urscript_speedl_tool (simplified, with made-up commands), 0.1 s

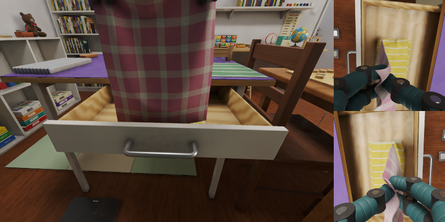R 71 -68 309, 1 99 13, -5 13 -99, 0, tips 0 -2 145, 12 8 144, -12 5 147. L -113 -66 316, 0 99 13, 4 -13 99, 0, tips 0 -2 143, 12 -9 145, -12 -10 145. Base. Head 3 29. Camera 916, 0 48 88, 100 0 0

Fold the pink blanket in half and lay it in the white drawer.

right: speedl(in_tool([0.001, -0.046, 0.056, -0.09, 0.01, 0.01]), a=5)
right: rq_move(255)
right: set_thumb([0.000, 0.000, 0.000])
right: set_index([0.000, 0.000, 0.000])
right: set_middle([0.000, 0.000, 0.000])
left: speedl(in_tool([0.003, 0.032, 0.069, 0.11, 0.04, 0.00]), a=5)
left: rq_move(255)
left: set_thumb([0.000, 0.000, 0.000])
left: set_index([0.000, 0.000, 0.000])
left: set_middle([0.000, 0.000, 0.000])
set_base([0.000, 0.000, 0.00])
set_head([0.00, 0.00])
